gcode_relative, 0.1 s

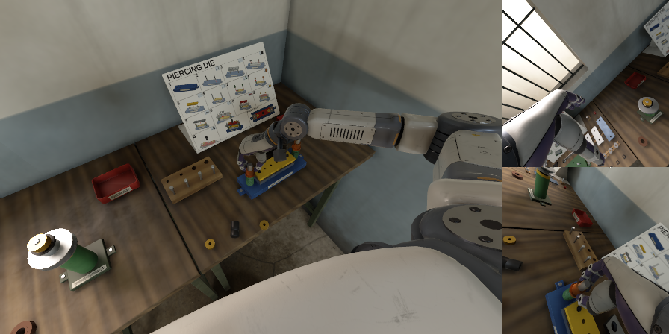R 495 -199 956, -4 6 -100, 64 77 2, 13, tips 15 33 124, 24 65 126, 6 55 124, -10 43 56, -22 42 51. L 358 514 1380, 0 0 -100, -100 0 0, 96, tips 15 12 123, 21 -106 124, 4 -106 125, -13 -107 122, -28 -104 102. Base. Head -24 53. Camera 118 -30 1512, 55 -24 -80, -41 -91 0

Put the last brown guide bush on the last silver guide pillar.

T1 G91 G1 X0.0 Y0.0 Z0.0 A0.0 B0.0 C0.0 S19.4
T1 M100 (thumb) 0.0 -2.5 0.2
T1 M100 (index) 0.1 2.4 0.2
T1 M100 (middle) 0.0 3.0 0.0
